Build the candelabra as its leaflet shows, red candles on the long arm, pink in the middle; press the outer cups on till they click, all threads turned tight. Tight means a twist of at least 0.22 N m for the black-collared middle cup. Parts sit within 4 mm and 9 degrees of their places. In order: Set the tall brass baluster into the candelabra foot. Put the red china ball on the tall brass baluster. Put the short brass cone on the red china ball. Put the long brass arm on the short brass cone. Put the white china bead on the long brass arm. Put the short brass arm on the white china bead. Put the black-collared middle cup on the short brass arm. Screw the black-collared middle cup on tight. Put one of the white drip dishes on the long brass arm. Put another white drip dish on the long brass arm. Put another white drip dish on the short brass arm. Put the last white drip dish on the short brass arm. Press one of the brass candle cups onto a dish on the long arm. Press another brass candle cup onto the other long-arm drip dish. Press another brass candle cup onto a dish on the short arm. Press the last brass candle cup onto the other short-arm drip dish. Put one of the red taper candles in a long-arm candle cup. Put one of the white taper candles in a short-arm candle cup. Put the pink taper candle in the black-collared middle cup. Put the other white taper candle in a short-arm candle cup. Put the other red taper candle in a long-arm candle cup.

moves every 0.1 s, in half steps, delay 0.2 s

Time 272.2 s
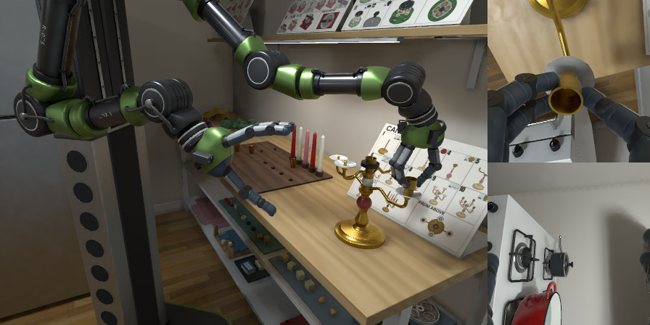C520 R513548368589514457513401494126t500425646i512574647m488574647e388535428 L601575417495600498600505504018t500518644i512483645m488483645e517515470

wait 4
L496498504t500487495i500511496m500511496
L496500504t500498499i500502499m500502499
Lt500501500i500499500m500499500
Lt500502500i500497500m500497500
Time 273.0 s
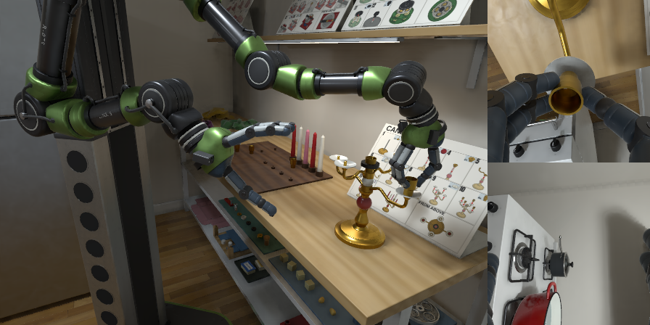C520 R513548368589514457513401494126t500425646i512574647m488574647e388535428 L601575417494600498600506504019t500519644i512483645m488482645e517515470

Lt500503500i500496500m500496500
Lt500506500i500492500m500493500
Lt500508501i500492501m500493501
L498494502t500506501
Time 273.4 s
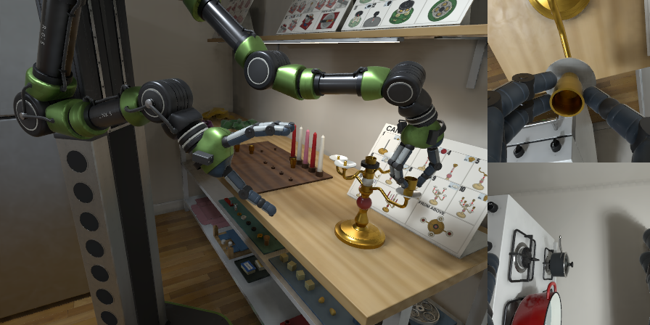C520 R513548368589514457513401494126t500425646i512574647m488574647e388535428 L600576418494600499600506504027t500523644i512479646m488478645e517515470

L498476500i500496501m500497501
L498452502
L496418502m500499500
L493396510500498500500t500501500i500498500m500498500
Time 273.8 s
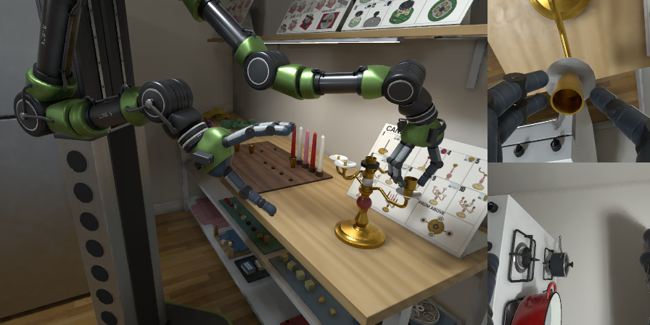C520 R513548368589514457513401494126t500425646i512574647m488574647e388535428 L600572418494600498600506504038t500529645i512473647m488473646e517515470

L478404537500488500500
L460432570500478500500
L443474599500468500500
L434508614500464500500
